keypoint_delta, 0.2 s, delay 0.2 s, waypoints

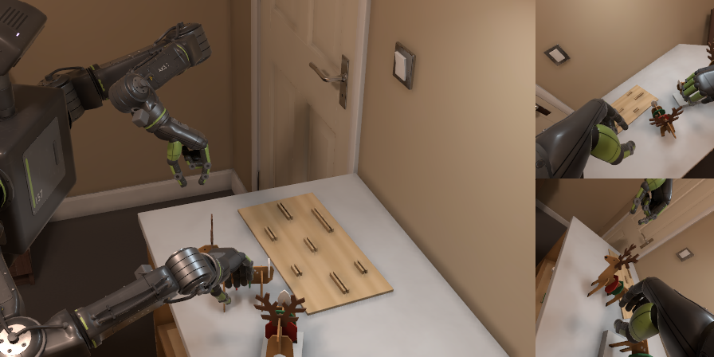R -69 1010 1188, 28 94 19, 18 -25 95, 22, tips 15 28 124, 21 65 125, 4 65 125, -12 66 122, -28 68 109. L -151 889 1397, 8 98 -20, -99 5 -16, 11, tips 15 -28 124, 15 -65 125, 6 -43 74, -10 -40 66, -22 -39 59. Base. Camera 1947, 0 53 84, 100 -1 0

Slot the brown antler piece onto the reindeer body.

done
